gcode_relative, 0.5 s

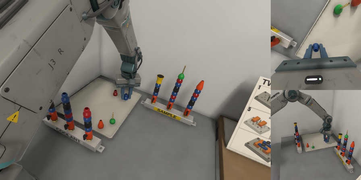R 667 -18 878, 0 -1 -100, -52 85 -1, 24. Base. Camera 133 -151 1335, 79 14 -60, 27 -95 14

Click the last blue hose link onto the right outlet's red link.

G91 G1 X-86.1 Y17.8 Z68.3 A0.2 B0.0 C-0.1 S0.3
